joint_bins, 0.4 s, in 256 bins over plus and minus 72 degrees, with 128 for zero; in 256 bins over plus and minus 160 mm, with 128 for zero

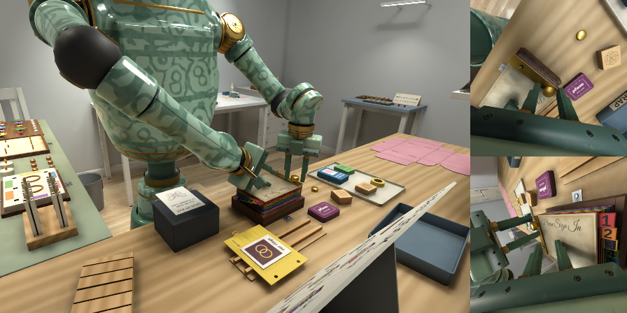R joints 85 7 -128 87 -116 -8 -71, 391 134 897, 0 84 -54, -1 -54 -84, 25. L joints 35 31 -40 105 94 -135 -148, 425 206 894, 1 0 -100, 88 47 1, 33. Torso joints 389. Base. Camera 834 -365 1212, -71 60 -36, 64 77 3

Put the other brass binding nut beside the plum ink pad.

128 128 128 128 128 128 128 60 130 129 126 128 128 130 183 0 129 128 128 128
